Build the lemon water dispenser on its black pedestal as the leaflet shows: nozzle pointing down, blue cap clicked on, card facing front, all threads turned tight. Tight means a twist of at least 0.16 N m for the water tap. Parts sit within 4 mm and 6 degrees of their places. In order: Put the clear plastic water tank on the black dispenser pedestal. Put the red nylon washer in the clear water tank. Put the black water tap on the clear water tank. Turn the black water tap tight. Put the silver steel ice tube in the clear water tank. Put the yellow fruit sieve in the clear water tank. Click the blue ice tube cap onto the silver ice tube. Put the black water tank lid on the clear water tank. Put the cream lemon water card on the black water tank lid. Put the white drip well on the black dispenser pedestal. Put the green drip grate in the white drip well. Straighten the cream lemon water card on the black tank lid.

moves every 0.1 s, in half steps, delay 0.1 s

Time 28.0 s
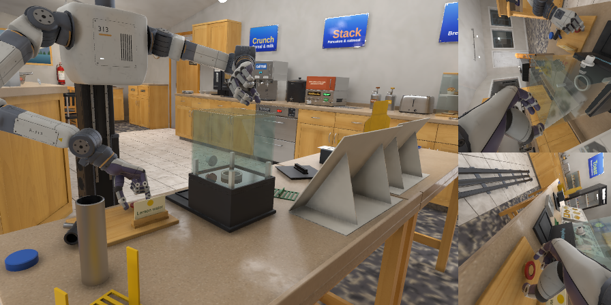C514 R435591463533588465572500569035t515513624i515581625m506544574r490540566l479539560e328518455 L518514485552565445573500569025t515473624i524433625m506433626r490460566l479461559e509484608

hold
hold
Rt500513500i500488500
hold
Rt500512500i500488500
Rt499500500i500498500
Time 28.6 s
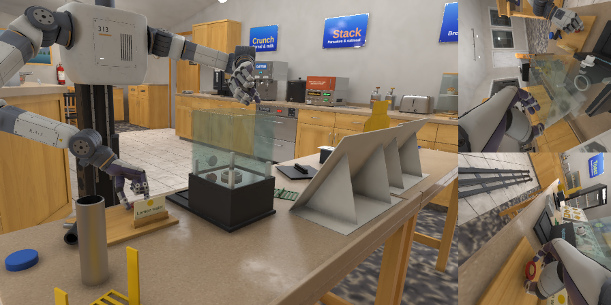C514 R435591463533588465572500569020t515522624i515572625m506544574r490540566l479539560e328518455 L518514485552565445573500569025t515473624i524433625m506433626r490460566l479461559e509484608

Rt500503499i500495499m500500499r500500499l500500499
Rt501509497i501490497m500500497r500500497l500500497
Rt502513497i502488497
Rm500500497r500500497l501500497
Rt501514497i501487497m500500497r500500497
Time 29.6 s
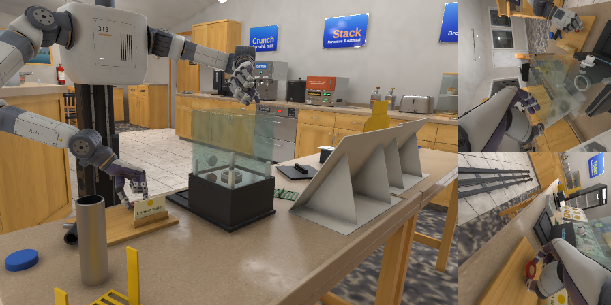C514 R435591463533588465572500569018t515523624i514569625m506544566r490540559l479540553e328518455 L518514485552565445573500569025t515473624i524433625m506433626r490460566l479461559e509484608

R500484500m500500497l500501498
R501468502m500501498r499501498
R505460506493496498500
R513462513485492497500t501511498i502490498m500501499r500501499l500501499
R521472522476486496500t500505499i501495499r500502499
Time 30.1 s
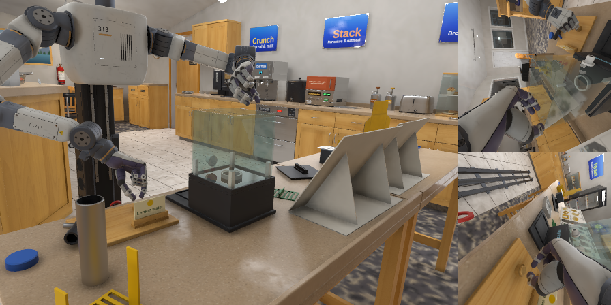C514 R437584464535585462570503571000t516536621i516557622m506545563r490542556l478542551e327517454 L518514485552565445573500569025t515473624i524433625m506433626r490460566l479461559e509484608

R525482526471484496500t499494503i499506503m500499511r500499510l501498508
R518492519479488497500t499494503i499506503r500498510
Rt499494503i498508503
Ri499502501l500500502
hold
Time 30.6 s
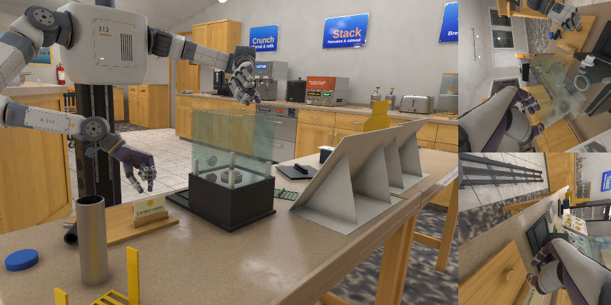C514 R440581468540579453565511575008t515531625i515564626m506543574r490540566l479539559e329519456 L518514485552565445573500569025t515473624i524433625m506433626r490460566l479461559e509484608

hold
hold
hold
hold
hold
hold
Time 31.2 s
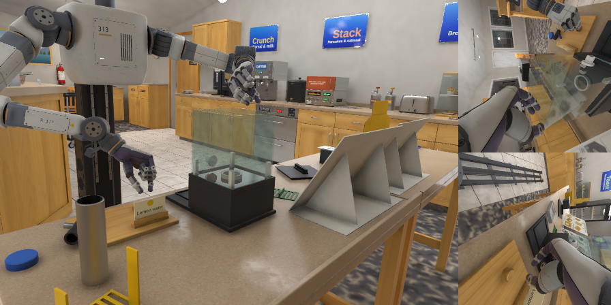C514 R440581467540579453565511575008t515531625i515563626m506544574r490540566l479539559e329519456 L518514485552565445573500569025t515473624i524433625m506433626r490460566l479461559e509484608

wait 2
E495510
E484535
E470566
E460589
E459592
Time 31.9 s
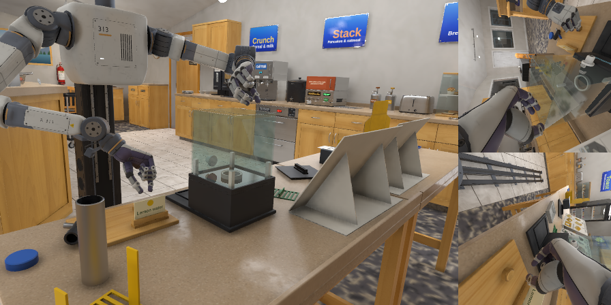C514 R440581467540579453565511575008t515531625i515563626m506544574r490540566l479539559e329519456 L518514485552565445573500569025t515473624i524433625m506433626r490460566l479461559e509484608

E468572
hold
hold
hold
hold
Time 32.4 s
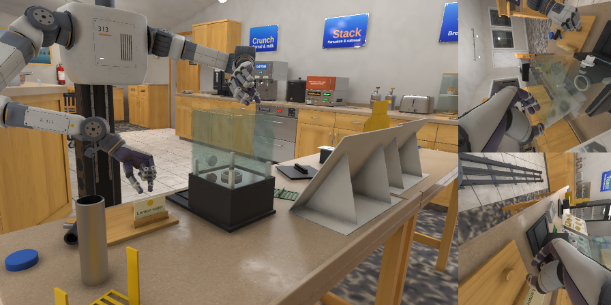C514 R440581467540579453565511575008t515531625i515563626m506544574r490540566l479539559e329519456 L518514485552565445573500569025t515473624i524433625m506433626r490460566l479461559e509484608

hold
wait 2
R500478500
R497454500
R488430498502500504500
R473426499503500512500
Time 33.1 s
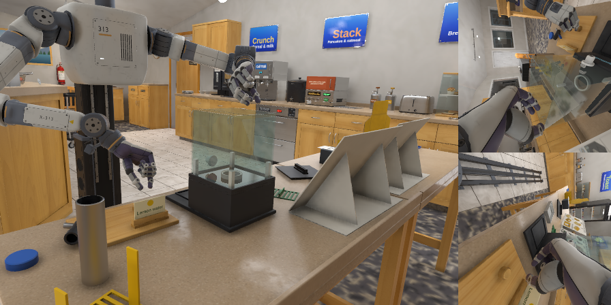C514 R440577468541579453565511575008t515531625i515563626m506544574r490540566l479540559e328518455 L518514485552565445573500569025t515473624i524433625m506433626r490460566l479461559e509484608

R448436497505498522500
R426456497508498532500
R413472495510498536500
R410478495511498537500
R407482495511498537500
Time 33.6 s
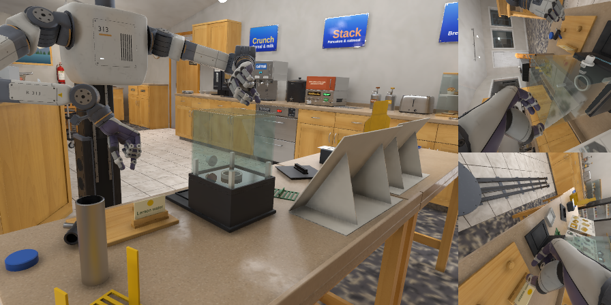C514 R423563467522588459560521577008t515531625i515563626m506544574r490540566l479540559e321503447 L518514485552565445573500569025t515473624i524433625m506433626r490460566l479461559e509484608

R408482496510498539500
R408484496510498539500
R410484495512498540500
R410484495512498540500
R413484495511498537500
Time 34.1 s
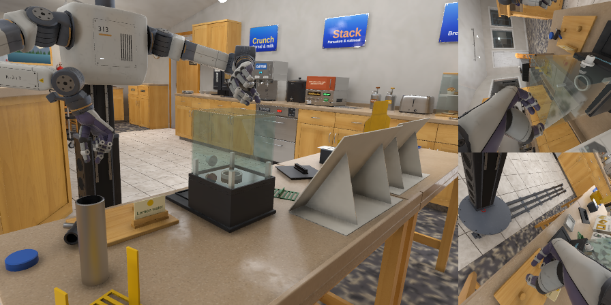C514 R399558466492594467550532581008t515531625i515563626m506544574r490540566l479540559e314493445 L518514485552565445573500569025t515473624i524433625m506433626r490460566l479461559e509484608

R417486495510498536500
R425488494508498532500
R440492496507500526500
R456494498505500519500
R476496499503500512500
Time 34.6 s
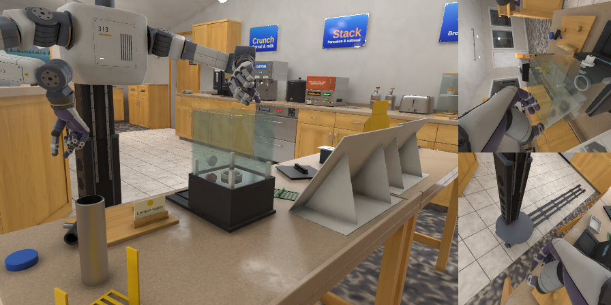C514 R379555465469591474539537584008t515531625i515563626m506544574r490540566l479540559e309488446 L518514485552565445573500569025t515473624i524433625m506433626r490460566l479461559e509484608

hold
hold
hold
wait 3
Rt500498500i500502500
Rt500490502i499512502
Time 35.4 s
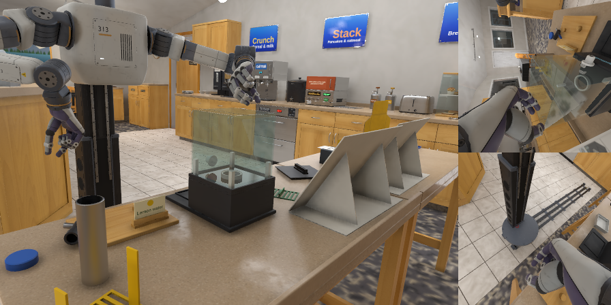C514 R377554465465590474538538584008t515531625i515563626m506544574r490540566l479540559e309488446 L518514485552565445573500569025t515473624i524433625m506433626r490460566l479461559e509484608

Rt500478502i499525502
Rt500466500i499529500
Rt501471498i501527497
Rt500479496i501518496
hold
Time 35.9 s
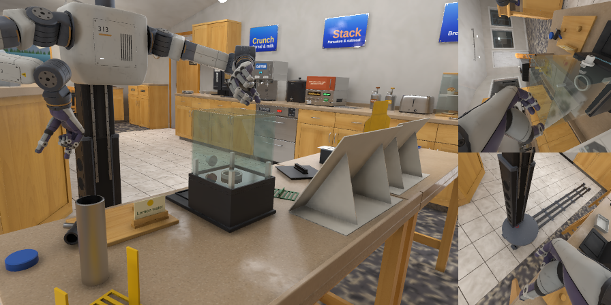C514 R377554465465590474538538584062t515495625i515599626m506544574r490540566l479540559e309488446 L518514485552565445573500569025t515473624i524433625m506433626r490460566l479461559e509484608

hold
hold
hold
R497514520503502500500t500511501i500484500 L500484500
R495530542504504498500 L500468500
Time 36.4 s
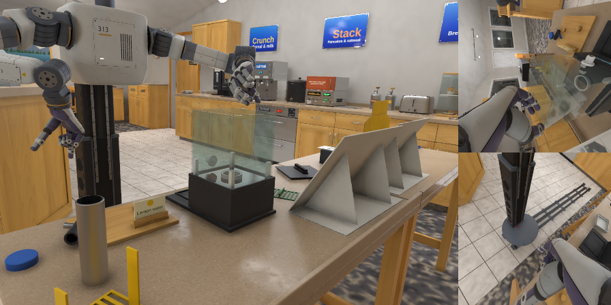C514 R377555466465590475538538584066t515491624i515600625m506544574r490540566l479540559e309489446 L518513485552565445573500569025t515473624i524433625m506433626r490460566l479461559e509484608

R492544562507506495500t500513500i500486495 L500450500
R491552572507508495500t500510496i501487483 L500444503
R490560584509510495500t500512489 L501434508
R490562589509510495500t501512484i500497493 L502430517
R491564592509510495500t501508492i500500499 L504430531
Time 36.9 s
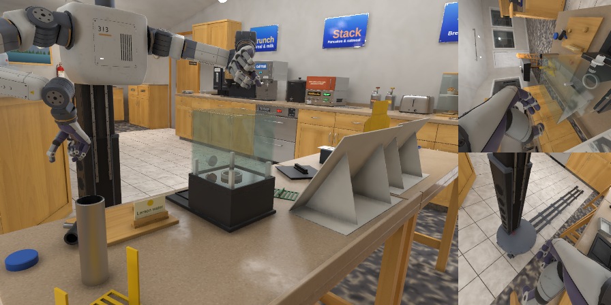C514 R375569486467593484546531584034t516512614i516579609m506544574r490540566l479540559e307496449 L519498487552565445573500569025t515473624i524433625m506433626r490460566l479461559e510479609

R491564592509512495500t500503501i501496498m500500498r500500499l500500499 L504432544
R491564592509512495500t500501497i500499498m499500500r500500501l500499500 L505440555
R488564593509510495500t500501497i500499500r500500499 L506444561
R488564593509510495500t500499496i500502500m500500501r500500501l500500501 L508450565
R491564592511510493500t500499498 L506452566
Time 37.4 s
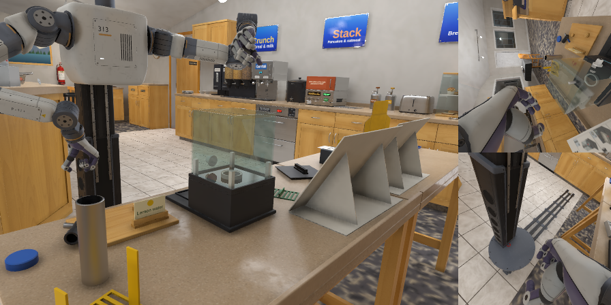C514 R372586510469595494554522581030t516516609i516577608m506544574r490540566l479539559e308508457 L520483501552565445573500569025t515473624i524433625m506433626r490460566l479461559e509472620

R491566592511510493500i500501499 L506452566
R489564591509510495500 L506452566
R488566593509512495500 L508450565
R489564591509512495500 L508452565
R488564593509510495500 L506454566
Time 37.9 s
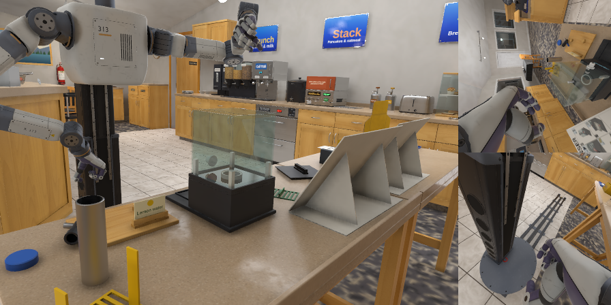C514 R370603534473596506563513577031t516515608i516578607m506544574r490540566l478539560e307521469 L521470517552565445573500569025t515473624i524433625m506433626r490460566l479461559e504467633

R490564594509510495500 L506452566
R489564591509510495500 L508454565
R490564589509510495500 L508456560
R490560584509510495500 L506462553
R490554577509510495500 L505468545
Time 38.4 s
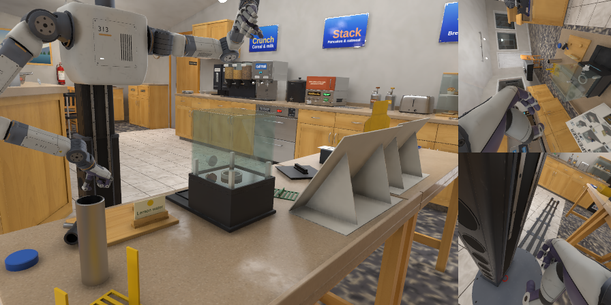C514 R368619557478596516570504572031t516515608i516578607m506544574r490540567l478539560e308532485 L523459533552565445573500569025t515473624i524433625m506433626r490460566l479461559e498463644

R493544561507508495500 L503474535
R495532545505506497500 L503480528
R497518523 L503488515
R498506509
hold
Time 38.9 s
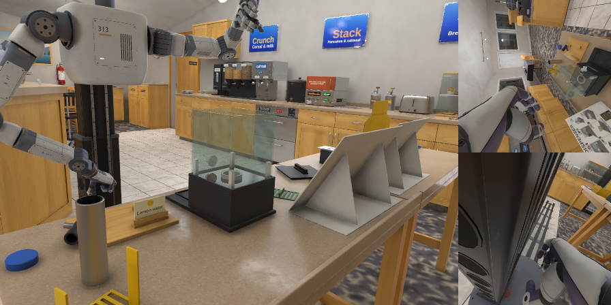C514 R366626567481596520573500569031t516515608i516578607m506544574r490540566l478539560e309536493 L524455540552565445573500569025t515473624i524433625m506433626r490460566l479461559e496462647

hold
hold
R500502500 L500502500
R500506500e502506497 L500506500e499504502
R501514498e502516497 L500516500e499512502
R501522498e500524497 L500522500e500524500
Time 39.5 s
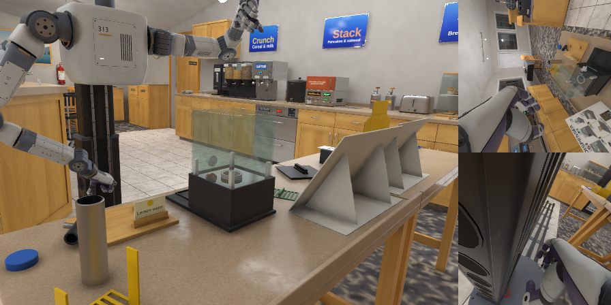C514 R366627567481596520573500569031t516515608i516578607m506544574r490540566l478539560e309537493 L524456539552565445573500569025t515473624i524433625m506433626r490460566l479461559e496463647

R500530500e500532500 L500530500e501532498
R500538500e499538502 L500536500e501538498
R500546500e500544500 L500546500e499542502
R500550500e503546500 L500552500e498546503
R500554500e504548501 L500554500e496546505
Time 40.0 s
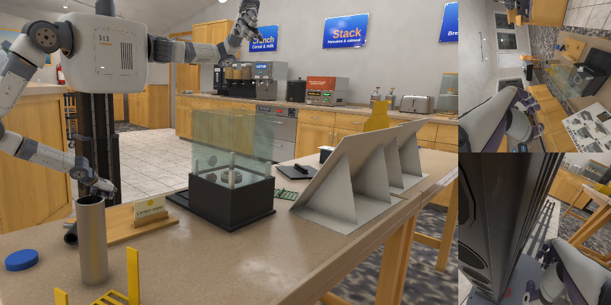C514 R366636567481596520573500569031t516515608i516578607m506544574r490540566l478539560e309547493 L524465539552565445573500569025t515473624i524433625m506433626r490460566l479461559e495473647

R500552500e504546501 L500552500e498546503
R500546500e502544501 L500544500e499544502
R500542500e500542500 L500542500e500542500
R500542500e500544500 L500542500e500542500
R500544500e500544500 L500544500e500544500
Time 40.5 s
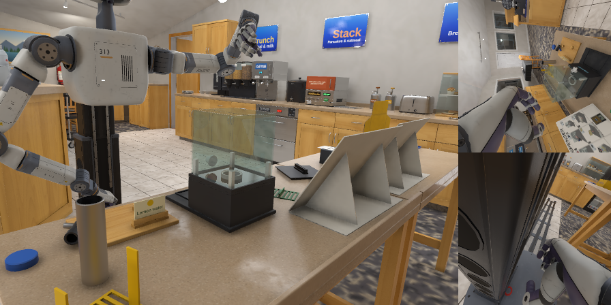C514 R366649567481596520573500569031t516515608i516578607m506544574r490540567l478539560e310559493 L524477539552565445573500569025t515473624i524433625m506433626r490460566l479461559e495484648

R500542500e500544500 L500544500e500544500
R500544500e500544500 L500544500e500544500
R500544500e500544500 L500542500e501544498
R500542500e499544502 L500542500e501544498
R500544500e500544500 L500544500e500544500
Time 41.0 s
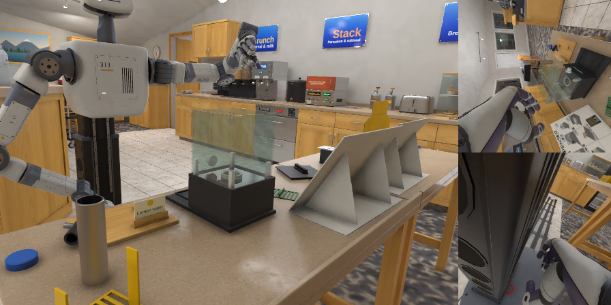C514 R366660567481596520573500569031t516515608i516578607m506544574r490540567l478539560e310570493 L524488539552565445573500569025t515473624i524433625m506433626r490460566l479461559e495495647

R500544500e500544500 L500544500e500544500
R500542500e500544500 L500542500e500544500
R500544500e500544500 L500546500e500544500
R500544500e500544500 L500546500e500544500
R500544500e500544500 L500544500e500544500
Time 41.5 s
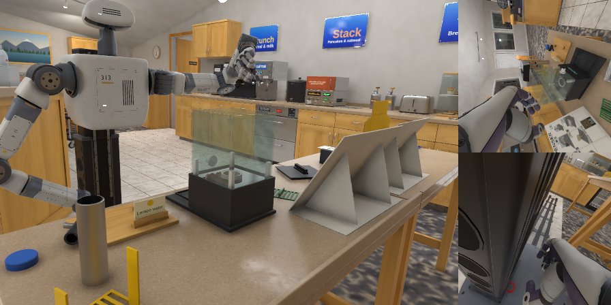C514 R366671567481596520573500569031t516515608i516578607m506544574r490540567l478539560e310581493 L524500539552565445573500569025t515473624i524433625m506433626r490460566l479461559e495507648

R500544500e500544500 L500544500e500544500
R500544500e500544500 L500544500e500544500
R500546500e500546500 L500546500e500544500
R500546500e500546500 L500544500e500546500
R500546500e500546500 L500544500e500546500
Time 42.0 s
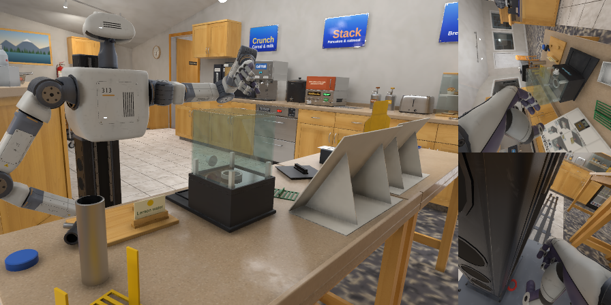C514 R366683567481596520573500569031t516515608i516578607m506544574r490540567l478539560e310593493 L524511539552565445573500569025t515473624i524433625m506433626r490460566l479461559e495518648

R500544500e500544500 L500546500e500546500
R500542500e500544500 L500544500e500544500
R500542500e500544500 L500544500e501544498
R500544500e500544500 L500542500e500544500
R500544500e500544500 L500544500e500544500
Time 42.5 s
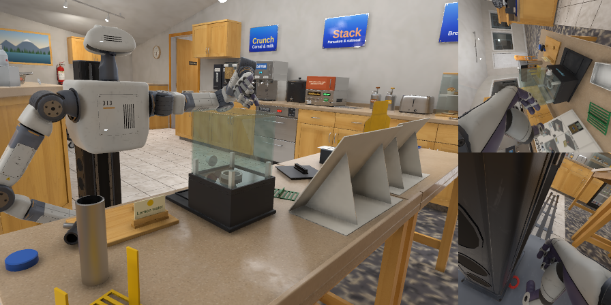C514 R366694567481596520573500569031t516515608i516578607m506544574r490540566l478539560e310604493 L524523539552565445573500569025t515473624i524433625m506433626r490460566l479461559e495529648

R500542500e499544502 L500542500e501544498
R500542500e499544502 L500542500e500544500
R500546500e500546500 L500546500e500544500
R500544500e500546500 L500544500e501546498
R500536500e496542499 L500536500e504546495
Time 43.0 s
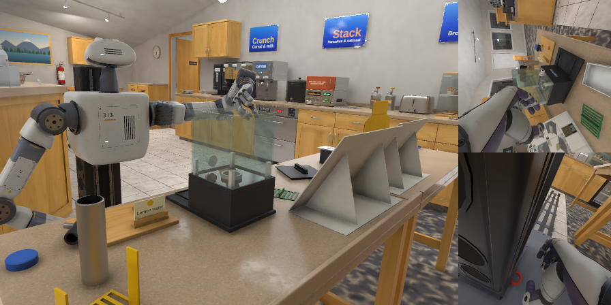C514 R366705567481596520573500569031t516515608i516578607m506544574r490540566l478539560e310615493 L524534539552565445573500569025t515473624i524433625m506433626r490460566l479461559e495541647

R500528500e493536499 L500528500e505540494
R500520500e496526499 L500520500e502528497
R500514500e500514500 L500514500e501514498
Re502504501
hold
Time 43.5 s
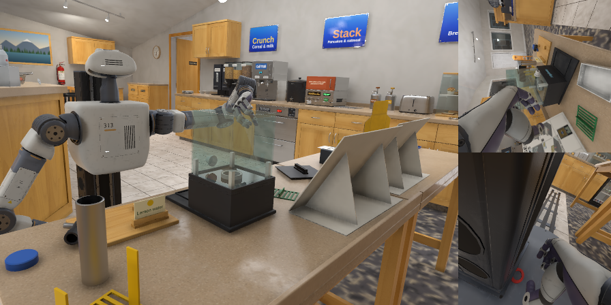C514 R366711567481596520573500569031t516515608i516578607m506544574r490540567l478539560e309621493 L524539539552565445573500569025t515473624i524433625m506433626r490460566l479461559e496547647

hold
hold
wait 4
R499504502 L500500500
R492516507
R486532512
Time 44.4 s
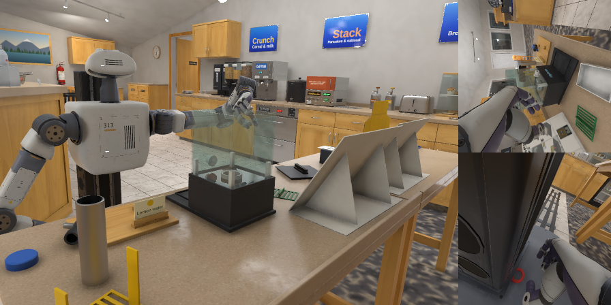C514 R366712568481596520573500569031t516515608i516578607m506544574r490540566l478539560e309621493 L524540539552565445573500569025t515473624i524433625m506433626r490460566l479461559e496547647

R482542516
R481548518
R482550516497500500500
R489548511
R494542508500500500500
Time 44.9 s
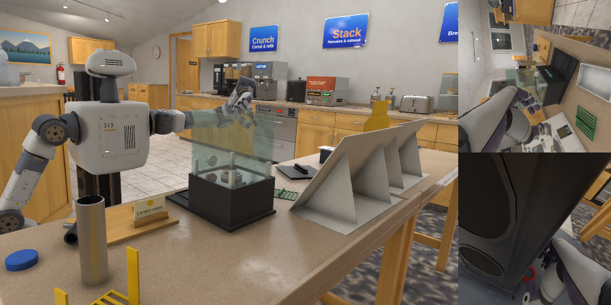C514 R362724572481596519573501569031t516515608i516578607m506544574r490540567l478539560e313625498 L524540539552565445573500569025t515473624i524433625m506433626r490460566l479461559e496547647

R500534500
R501520498
hold
R499500502
hold
hold
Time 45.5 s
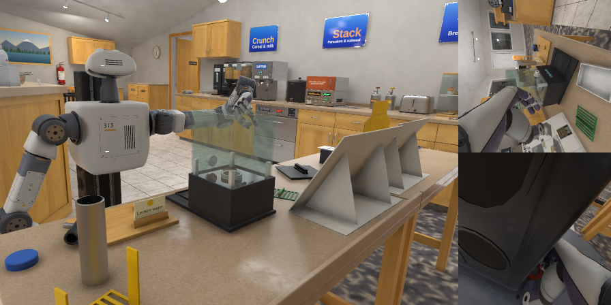C514 R362728572481596520573500569031t516515608i516578607m506544574r490540566l478539560e317626498 L524540539552565445573500569025t515473624i524433625m506433626r490460566l479461559e496547647

hold
hold
hold
R500502500
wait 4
L500502500
R500502500
L500502500
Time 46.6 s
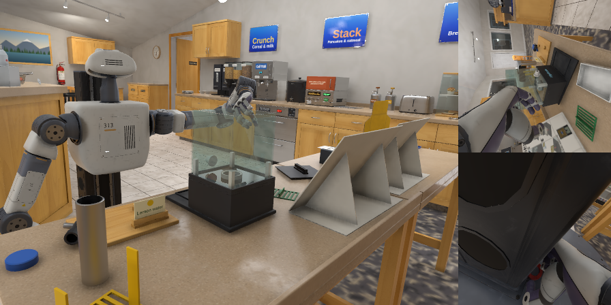C514 R362729572481596520573500569031t516515608i516578607m506544574r490540567l478539560e318626498 L524540539552565445573500569025t515473624i524433625m506433626r490460566l479461559e496547647

R500502500
hold
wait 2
Rt501511499i501488501
hold
Rt501509499i501493500
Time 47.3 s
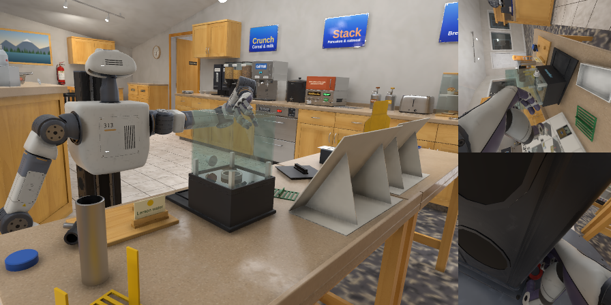C514 R362729572481596520573500569022t517521607i517572608m506544574r490540567l478539560e318626498 L524540539552565445573500569025t515473624i524433625m506433626r490460566l479461559e496547647

Rt500502500
Rt499499499i501496498m500500499r500500498l500500498
Rm500500497r500500497l501500497
Rt500501498i501494498r500500497
Rt500504499m500500497r500500497l501500497
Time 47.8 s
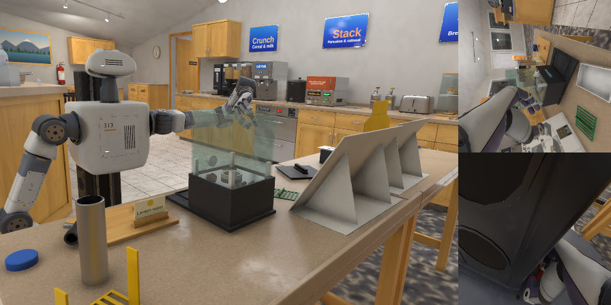C514 R362729572481596520573500569020t516521607i517568608m506544572r490540564l479539558e318626498 L524540539552565445573500569025t515473624i524433625m506433626r490460566l479461559e496547647

Ri500496499m500500497r500500497
Rm500500497r500500497l500500498
Rt500502498m500500497r500501498l500501498
hold
R501498498
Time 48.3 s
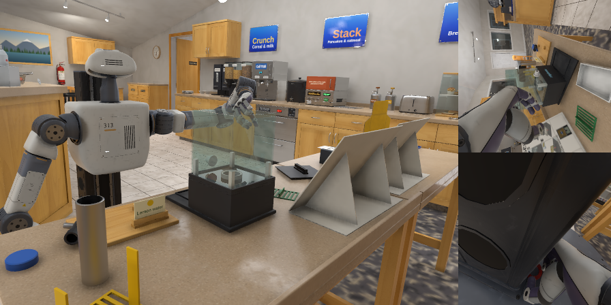C514 R362729572481596520573500569020t517522607i517569608m506544567r490540560l479540554e318626498 L524540539552565445573500569025t515473624i524433625m506433626r490460566l479461559e496547647

R502496497t499502499r499501499
R504496495
R505494494
R506492492
R507492491
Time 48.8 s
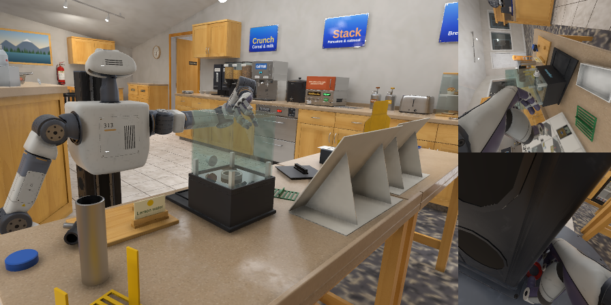C514 R363728571481596520573500569020t517522607i517569608m506544567r490541559l479540554e318626497 L524540539552565445573500569025t515473624i524433625m506433626r490460566l479461559e496547647

R510490490
R511486489
R513484487
R513484487
R514482486
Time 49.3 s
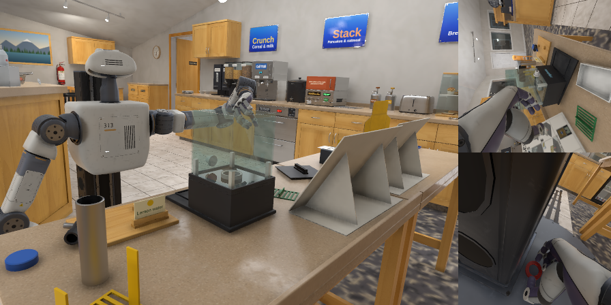C514 R365725568481596520573500569020t517522607i517569608m506544567r490541559l479540554e317625495 L524540539552565445573500569025t515473624i524433625m506433626r490460566l479461559e496547647

R511484486
R511486486
R514488488
R511490489
R509492492
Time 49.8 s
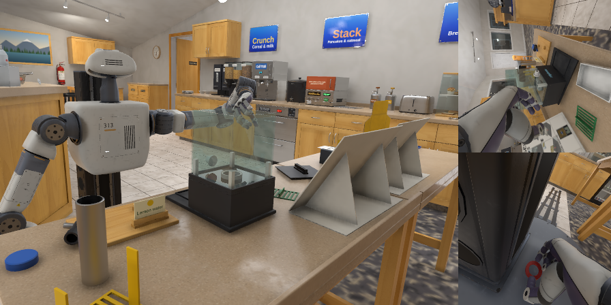C514 R368721565481596520573500569020t517522607i517569608m506544567r490541559l479540554e317624491 L524540539552565445573500569025t515473624i524433625m506433626r490460566l479461559e496547647

hold
hold
hold
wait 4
R500498500
R500494500 L500494500
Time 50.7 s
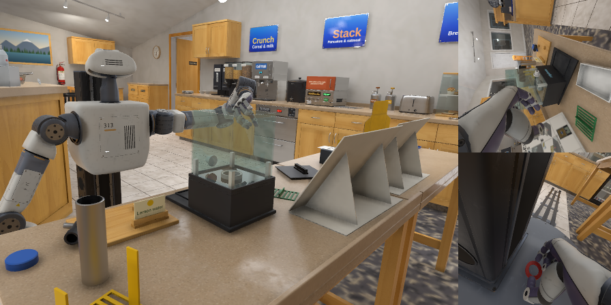C514 R369720564481596520573500569020t517522607i517569608m506544567r490541559l479540554e317624490 L524540539552565445573500569025t515473624i524433625m506433626r490460566l479461559e496547647

R500486500e497488500 L500486500e501488498
R500478500e499478502 L500476500e500476500
R499468502e502468501 L500468500e499466502
R499462502e502462501 L500464500e499462502
R500456500e500456500 L500456500e500456500
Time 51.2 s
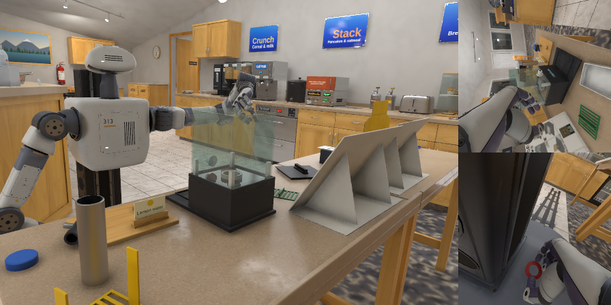C514 R369713564481596520573500569020t517522607i517569608m506544567r490541559l479540554e317618490 L524533539552565445573500569025t515473624i524433625m506433626r490460566l479461559e496541647

R500450500e496452499 L500450500e502454497
R500446500e493452499 L500446500e504456495
R500448500e494454501 L500448500e504456495
R500454500e498456499 L500454500e501456498
R500456500e501458498 L500458500e500456500
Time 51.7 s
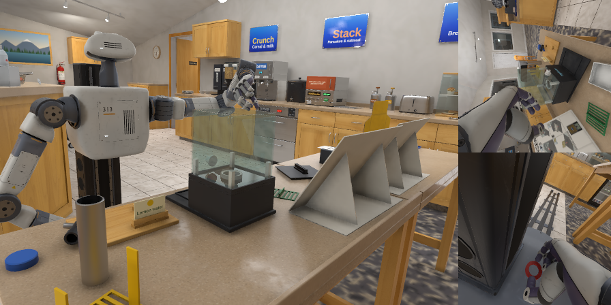C514 R369701564481596520573500569020t517522607i517569608m506544567r490541559l479540554e315606490 L524520539552565445573500569025t515473624i524433625m506433626r490460566l479461559e496529646

R500456500e500458500 L500456500e500458500
R500458500e502458501 L500458500e499458502
R500458500e502458501 L500458500e500456500
R500458500e502458501 L500458500e499456502
R500456500e500456500 L500456500e500456500
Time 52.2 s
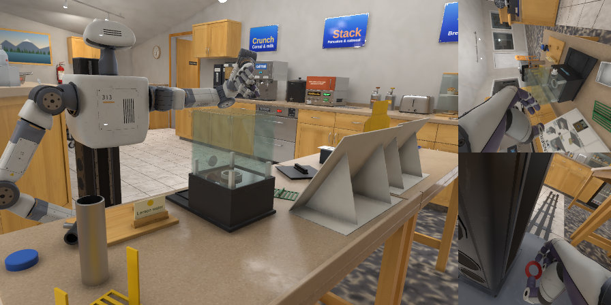C514 R369690564481596520573500569020t517522607i517569608m506544567r490541559l479540554e315595490 L524509539552565445573500569025t515473624i524433625m506433626r490460566l479461559e496518646

R500458500e502456501 L500458500e500456500
R500454500e500454500 L500454500e500454500
R502456501e502456501 L500454500e500454500
R500454500e500456500 L500454500e500456500
R500456500e500456500 L500456500e500456500
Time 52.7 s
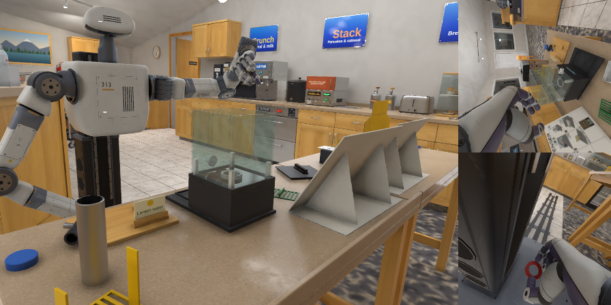C514 R369678564481596520573500569020t517522607i517569608m506544567r490541559l479540554e316583490 L524498539552565445573500569025t515473624i524433625m506433626r490460566l479461559e496507646

R500456500e500456500 L500458500e499456502
R500456500e500456500 L500456500e500456500
R500456500e500456500 L500454500e500456500
R500458500e503456500 L500458500e500456500
R500456500e502456501 L500456500e499454502
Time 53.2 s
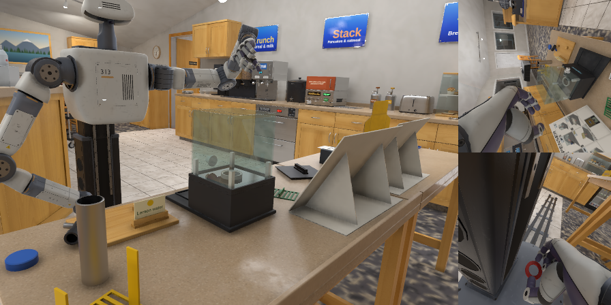C514 R369667564481596520573500569020t517522607i517569608m506544567r490541559l479540554e316572490 L524487539552565445573500569025t515473624i524433625m506433626r490460566l479461559e496496646

R501454498e500456500 L500454500e500454500
R500458500e500458500 L500456500e500456500
R500458500e500458500 L500458500e500458500
R500458500e500458500 L500458500e500458500
R500456500e500456500 L500458500e500458500
